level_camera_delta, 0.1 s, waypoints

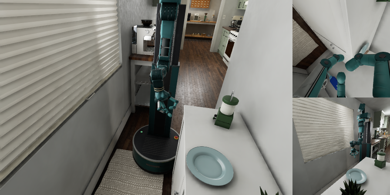R 158 551 745, 42 67 -61, 19 -72 -66, 9, tips 0 0 153, 17 10 112, -17 10 112. Camera 1482, 2 51 86, 100 -3 0

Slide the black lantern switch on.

R590470520489451520501t500499500i500500501m500500501
